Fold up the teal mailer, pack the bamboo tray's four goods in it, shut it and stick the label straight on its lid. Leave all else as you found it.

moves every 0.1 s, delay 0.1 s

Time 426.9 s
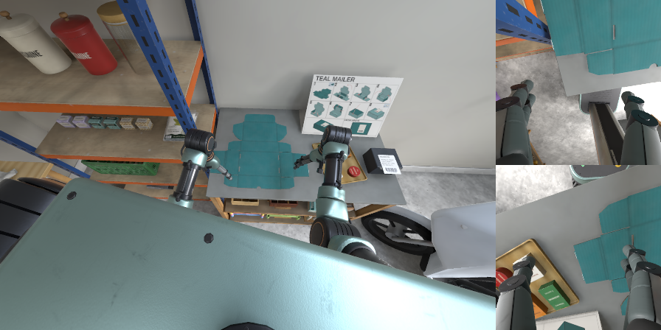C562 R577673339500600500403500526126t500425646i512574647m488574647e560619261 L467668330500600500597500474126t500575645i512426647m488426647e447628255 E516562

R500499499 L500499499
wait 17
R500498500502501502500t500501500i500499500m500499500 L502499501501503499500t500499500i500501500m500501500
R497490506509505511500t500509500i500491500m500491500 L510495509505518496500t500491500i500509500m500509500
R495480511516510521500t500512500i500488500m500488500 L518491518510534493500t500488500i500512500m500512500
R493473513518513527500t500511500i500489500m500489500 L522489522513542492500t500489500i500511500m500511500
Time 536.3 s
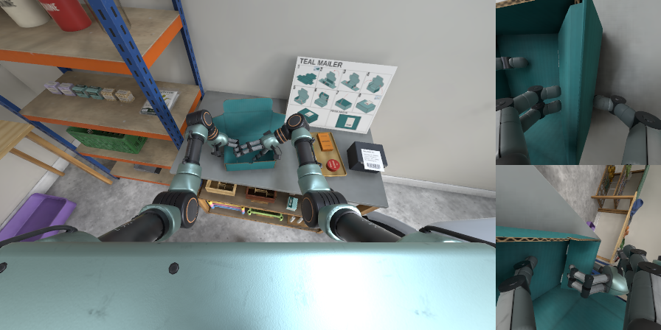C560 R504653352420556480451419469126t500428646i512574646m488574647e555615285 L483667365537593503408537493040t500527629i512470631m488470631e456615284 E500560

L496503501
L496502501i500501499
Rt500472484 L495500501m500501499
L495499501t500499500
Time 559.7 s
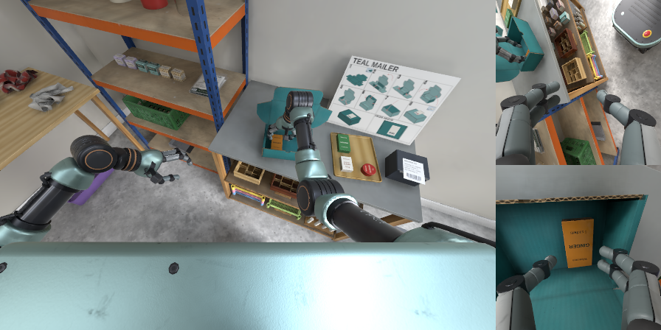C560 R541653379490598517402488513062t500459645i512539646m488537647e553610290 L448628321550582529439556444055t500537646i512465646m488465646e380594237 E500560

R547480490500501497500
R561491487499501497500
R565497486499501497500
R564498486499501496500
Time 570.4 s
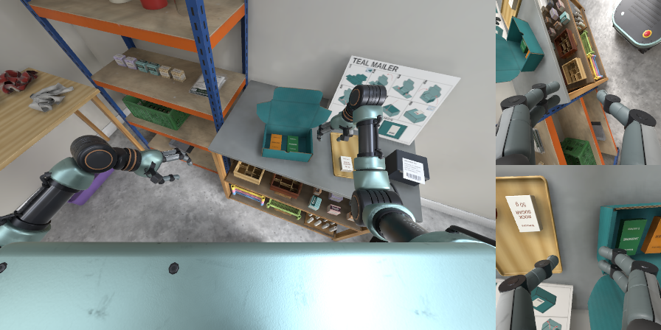C560 R594642366499599516401497514059t500461645i512538646m488538646e588612283 L448628321550582529439556444055t500537646i512465646m488465646e379594237 E500560

R554499455
R537499462
R517498481
hold
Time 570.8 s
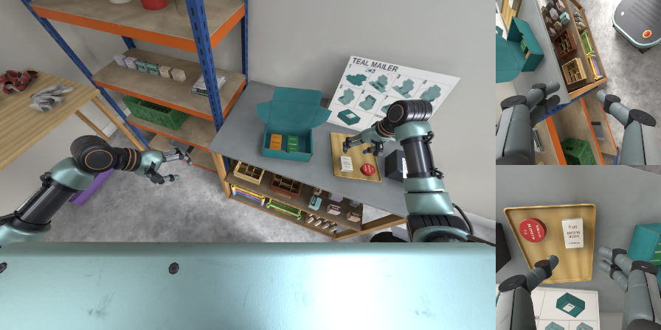C560 R614642351498599517401496515060t500461645i512538646m488538646e613607266 L447628322549582529439556444055t500537646i512465646m488465646e379594237 E500560

hold
hold
hold
hold
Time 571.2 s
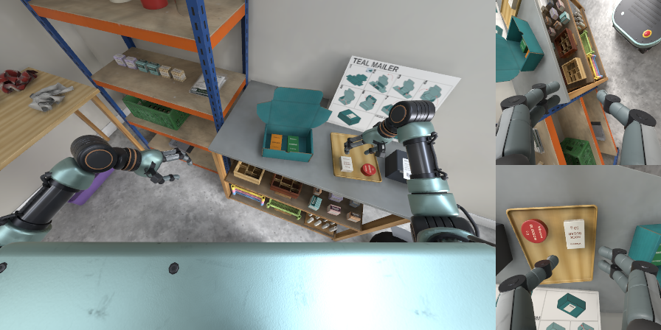C560 R614642351498599516401496515060t500461645i512538646m488538646e615606265 L448628322550582529439556444055t500537646i512465646m488465646e380594237 E500560

R500499497
hold
hold
hold
R500518498t500502500i500498500m500498500
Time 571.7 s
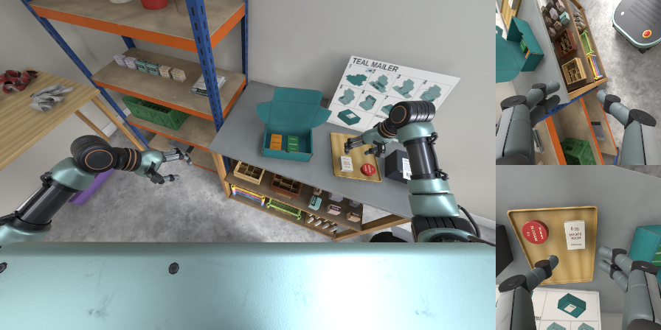C560 R614642351498599516401496515060t500461645i512538646m488538646e615606265 L448628322549582529439556444055t500537646i512465646m488465646e379594237 E500560

R500537497t500506500i500496500m500496500
R500544496500499500500t500502500i500498500m500499500
R500540497t500499500i500500501
R500531498i500501500
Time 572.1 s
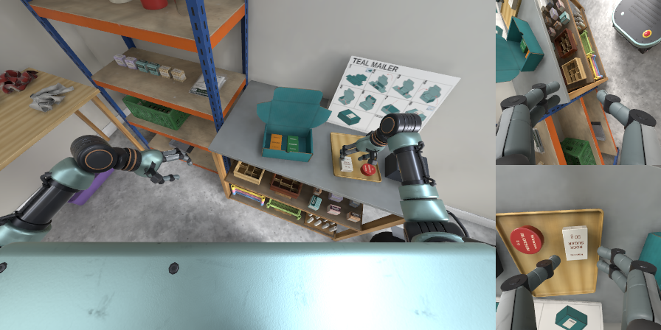C560 R614655350498599516401496514054t500465645i512536646m488535646e612610262 L448628322550582529439556444055t500537646i512465646m488465646e379594237 E500560

R500524498
R500512499
hold
hold
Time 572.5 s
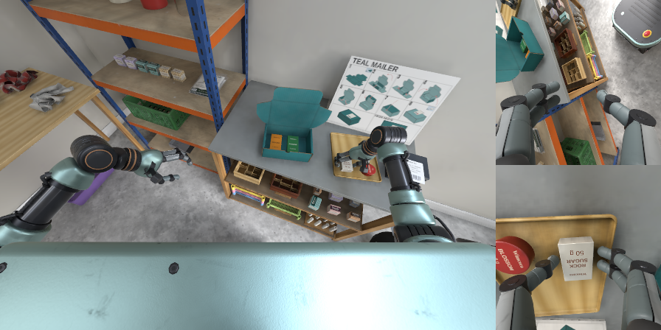C560 R614666350498599516401496514057t500462645i512536646m488536646e608613261 L448628322549582529439556444055t500537646i512465646m488465646e379594237 E500560

hold
hold
hold
R500499500
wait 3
Rt500505500i500495500m500495500
hold
Rt500505500
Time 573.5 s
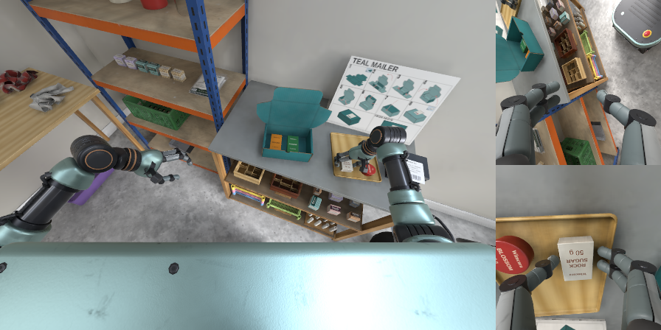C560 R614666350498599516401496514056t500463645i512536646m488536646e608613261 L448628322550582529439556444055t500537646i512465646m488465646e379594237 E500560

Rt500505500i500495500m500495500
Rt500505500i500495500m500495500
Rt500505500i500495500m500495500
Rt500501500i500500501m500499500
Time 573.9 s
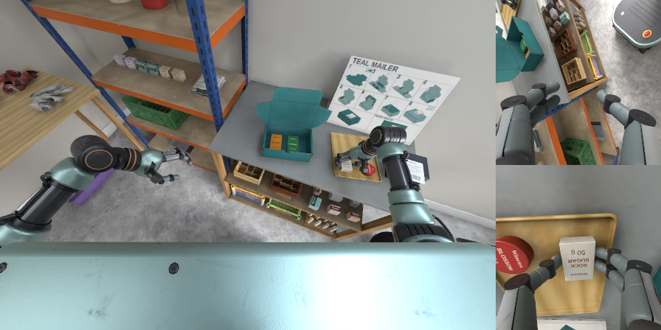C560 R614666350498599516401496514044t500469645i512530646m488530646e608613261 L448628322550582529439556444055t500537646i512465646m488465646e379594237 E500560

Rt500503499i500498499m500498499
Rt500507498i500495499m500496499
Rt500509498i500493498m500493499
hold
Rt500509498i500493499m500493499
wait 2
R500489499
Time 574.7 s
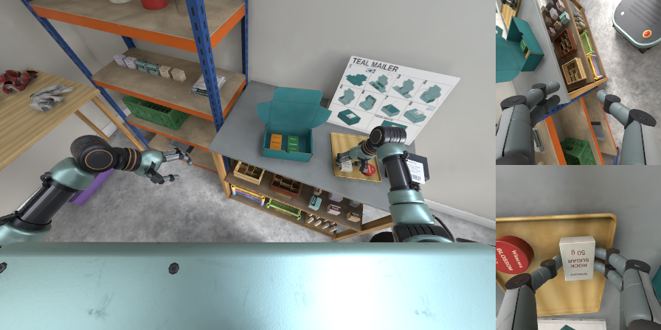C560 R614666350498599516401496514042t500470645i512529647m488529647e608613261 L448628322550582529439556444055t500537646i512465646m488465646e379594237 E500560

R500471499
R500457500
R499453500
R491460510
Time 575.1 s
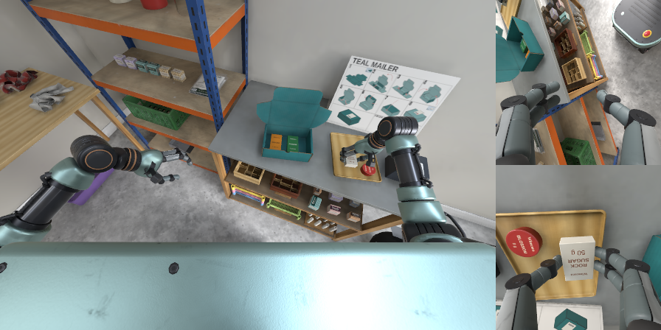C560 R614653350498599516401496514042t500470645i512529647m488529647e612610262 L448628322550582529439556444055t500537646i512465646m488465646e379594237 E500560

R476469527
R460483537
R449493538500500501500
R443499530
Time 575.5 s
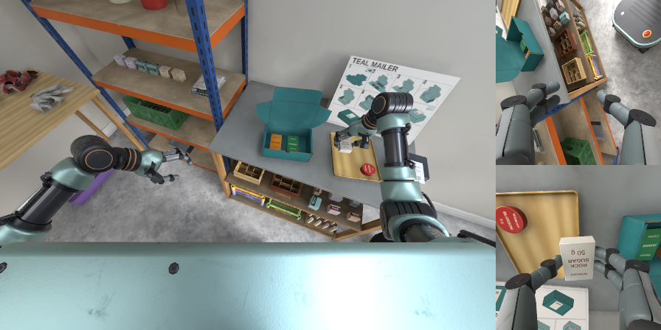C560 R602642362498599516401495514041t500470645i512529647m488529647e603610275 L448628322549582529439556444055t500537646i512465646m488465646e379594237 E500560

R440500520
R439500513501500501500
R440500511
R440501511500500502500
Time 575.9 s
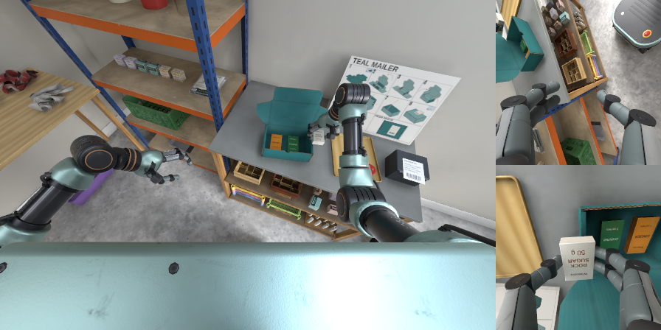C560 R576643370496599516401494514041t500470645i512529647m488529647e579613286 L448628321550582529439556444055t500537646i512465646m488465646e379594237 E500560

R438501511
R439501511501500501500
R440501511501500501500
R454500508
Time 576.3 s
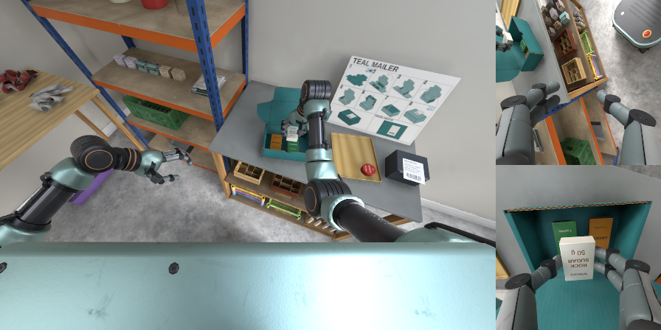C560 R549644375495599516401493514041t500470645i512529647m488529647e558611290 L448628321550582529439556444055t500537646i512465646m488465646e380594237 E500560

R477499503
hold
hold
R502499499500500501500
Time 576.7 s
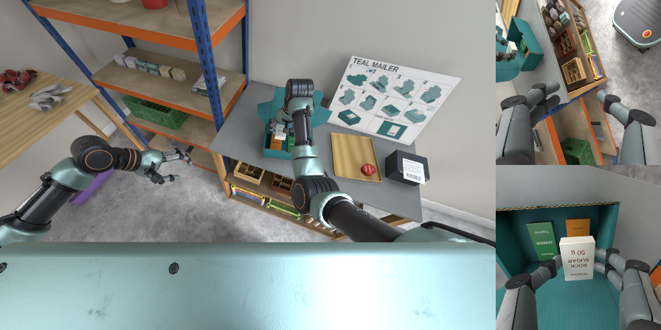C560 R540644377495598517401492514041t500470645i512529647m488529647e549608291 L448628321550582529439556444055t500537646i512465646m488465646e380594237 E500560

hold
hold
R501513501
R501527502
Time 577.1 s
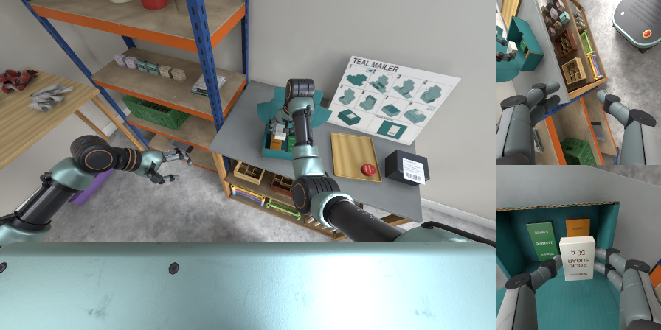C560 R540644377494598517401492514041t500470645i512529647m488529647e549608291 L448628321550582529439556444055t500537646i512465646m488465646e380594237 E500560

R501532502
R500528502
R499522501
R499515500
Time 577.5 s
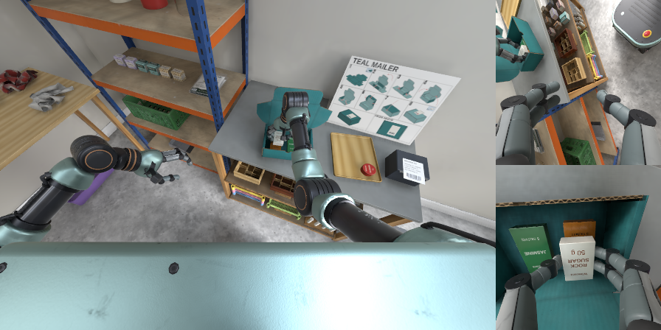C560 R540657379494598516401492514041t500470645i512529647m488529647e550609290 L448628321550582529439556444055t500537646i512465646m488465646e379594237 E500560

R500508499
hold
hold
hold
R501499499t500504499i500497499m500497499
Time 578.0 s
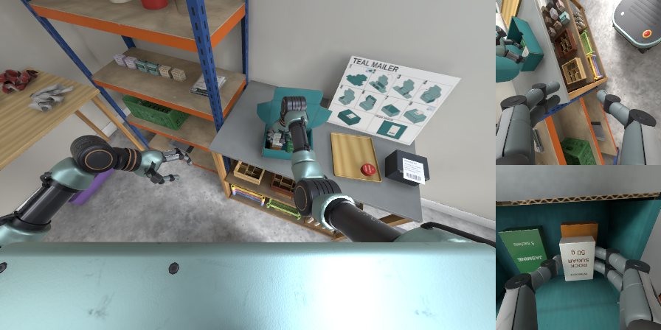C560 R539661379494598517401492514042t500470645i512529647m488529647e551610290 L448628321550582529439556444055t500537646i512465646m488465646e380594237 E500560

Rt500501500i500499500m500499500
Rt500498500i500502500m500502500
Rt500497500i500503500m500503500
Rt500496500i500504500m500504500
Rt500496500i500505500m500504500
hold
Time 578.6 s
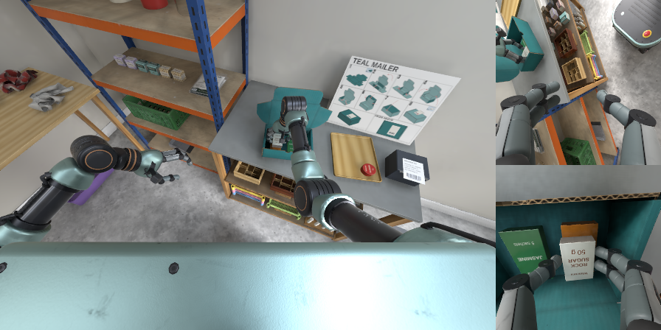C560 R539661379494598517401492514049t500467645i512532647m488532647e551610290 L448628321550582529439556444055t500537646i512465646m488465646e380594237 E500560

Rt500498500i500502500
hold
Rm500501500
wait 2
R502489498
R504471498
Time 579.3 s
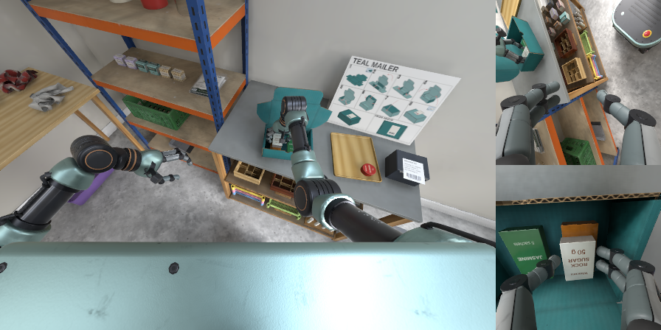C560 R539661379494598517401492514054t500464645i512535647m488535647e551610290 L448628321550582529439556444055t500537646i512465646m488465646e380594237 E500560

R510460497500501500500
R520460495500503500500
R536470492499507499500
R552484488499512498500
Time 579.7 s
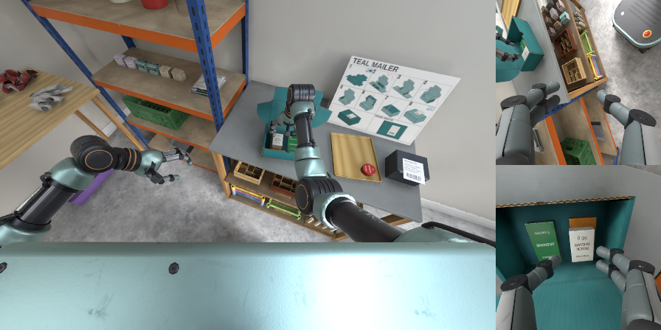C560 R544647378494598517402492516054t500464645i512535647m488535647e552609291 L448628321550582529439556444055t500537646i512465646m488465646e380594237 E500560

R563495485499514498500
R564499485499514498500
R564498485499515497500
R563498485499515497500
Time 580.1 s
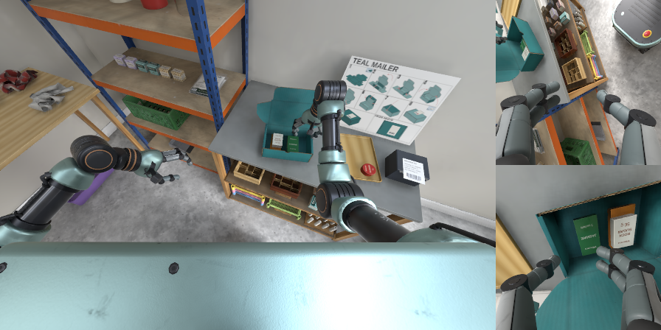C560 R569643373500599516406495534054t500464645i512535647m488535647e568613288 L448628321550582529439556444055t500537646i512465646m488465646e379594237 E500560

R563498483499515497500
R561498481499514498500
R560498478499514499500
R557499474499514499500
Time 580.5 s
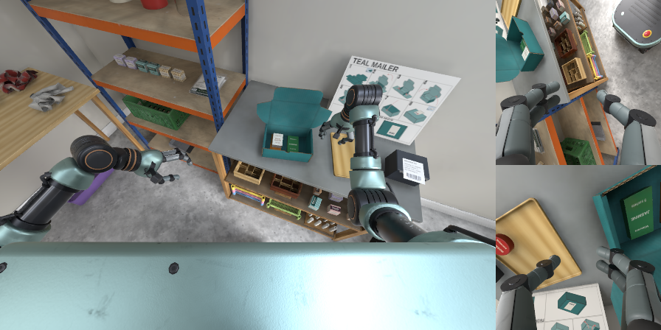C560 R596642366508599514416499554054t500464645i512535647m488535647e589612283 L448628321550582529439556444055t500537646i512465646m488465646e379594237 E500560

R555499470500514499500
R554499467500513500500
R553499466500513500500
R552499466500513500500
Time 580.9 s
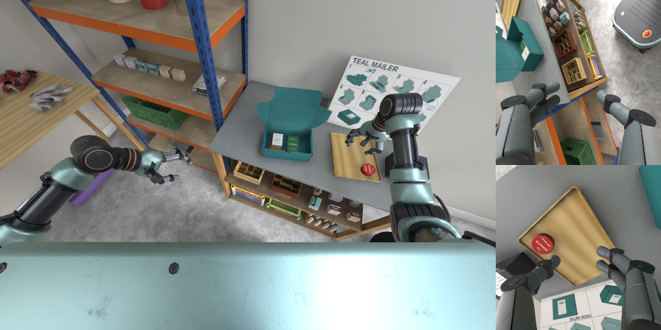C560 R620642354511599511429500570054t500464645i512535647m488535647e610607271 L448628321550582529439556444055t500537646i512465646m488465646e379594237 E500560

R540499474500510500500
R519499488500505500500
R504499497
hold
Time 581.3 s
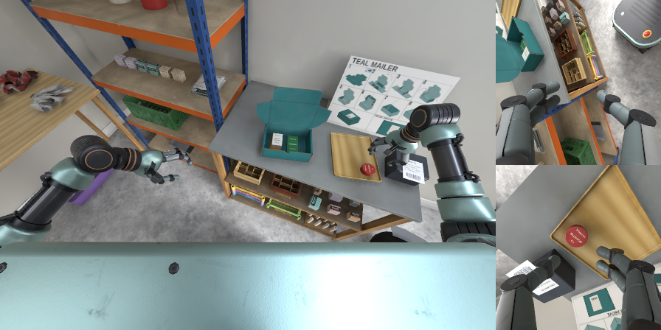C560 R636642344512599510440500580054t500464645i512535647m488535647e624598260 L447628322549582529439556444055t500537646i512465646m488465646e379594237 E500560

hold
hold
R500499498
hold
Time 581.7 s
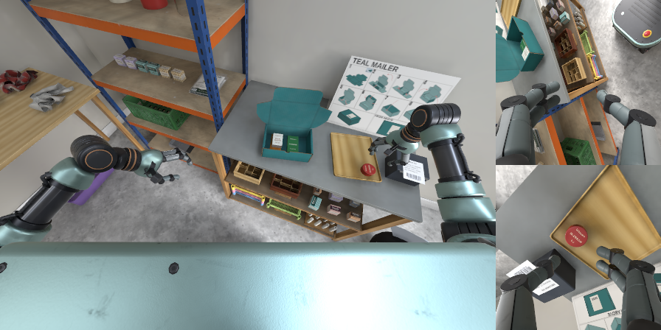C560 R636642344512599510440500580054t500464645i512535647m488535647e624598260 L448628322550582529439556444055t500537646i512465646m488465646e379594237 E500560

hold
hold
R500519498t500491500i500508500m500509500
R500537498i500509500
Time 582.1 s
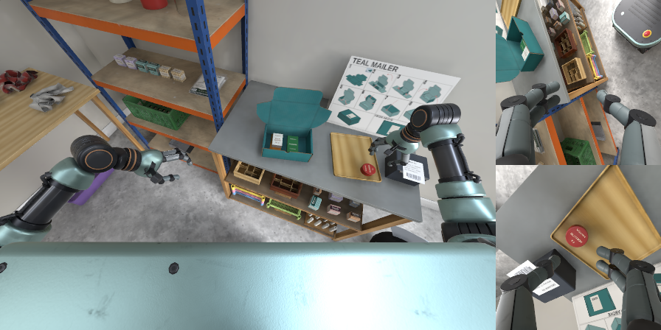C560 R636643344513599510440500580054t500464645i512535647m488535647e625598260 L448628322549582529439556444055t500537646i512465646m488465646e379594237 E500560

R500544498
R500538499
R500532499
R500523499
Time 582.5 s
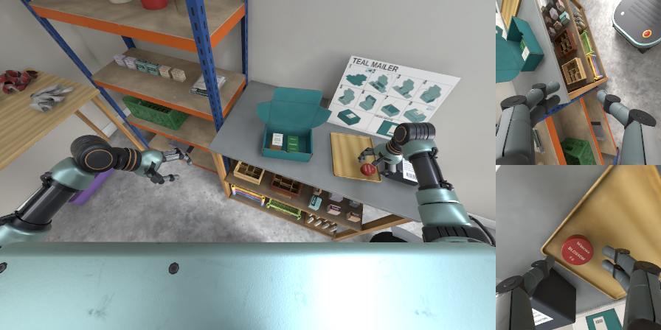C560 R636661343512599509440500580071t500456645i512543647m488543647e619605259 L448628322549582529439556444055t500537646i512465646m488465646e379594237 E500560

R500513499
hold
hold
hold
Rt500505500i500495500m500495500
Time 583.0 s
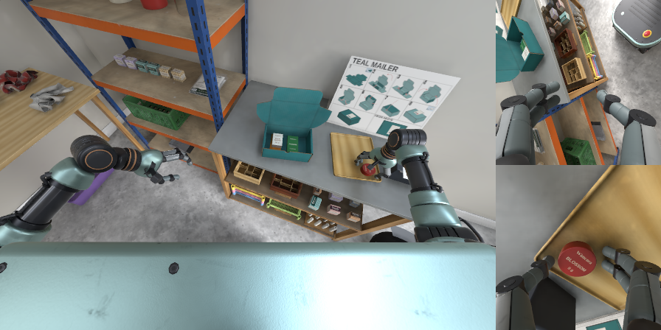C560 R636666344512599510440500580071t500455645i512543647m488543647e616607259 L448628322549582529439556444055t500537646i512465646m488465646e379594237 E500560

hold
Rt500505500i500495500m500495500
Rt500505500i500495500m500495500
Rt500505500i500495500m500495500
Rt500505500i500495500m500495500
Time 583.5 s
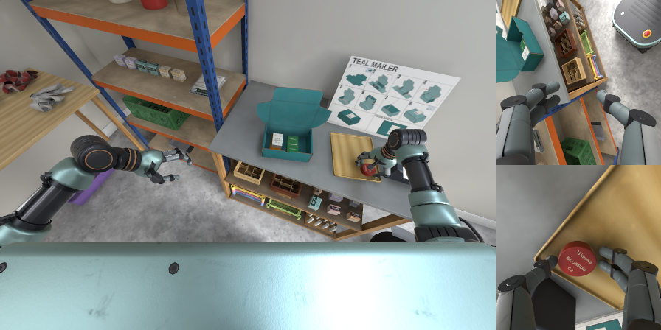C560 R636666343512599510440500580061t500461645i512538647m488538647e616607259 L448628322549582529439556444055t500537646i512465646m488465646e379594237 E500560

Rt500505500i500495500m500495500
Rt500505500i500495500m500495500
Rt500501500i500495500m500499500
Rt500501500i500499500m500499500
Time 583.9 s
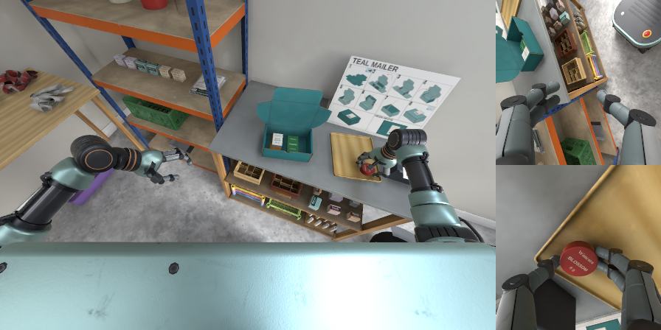C560 R636666343512599510440500580051t500465646i512532647m488534647e616607259 L448628322549582529439556444055t500537646i512465646m488465646e379594237 E500560

Rt500505499i500497499m500497499
Rt500509499i500495499m500494499
Rt500510498i500493499m500493499
hold
Rt500509498i500493499m500492499
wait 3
R500489499
R500471499
